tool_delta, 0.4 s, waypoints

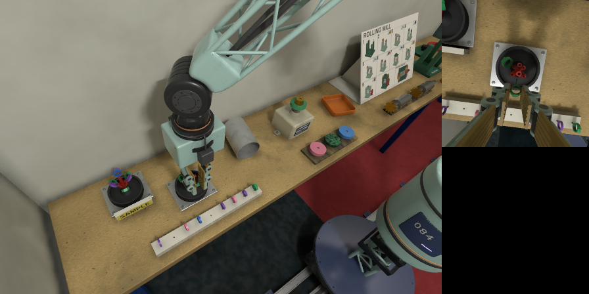R -33 628 367, 2 100 -2, 84 -1 55, 22. Camera 718, 4 78 63, 100 -5 0

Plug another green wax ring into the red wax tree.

R501500503501501501499
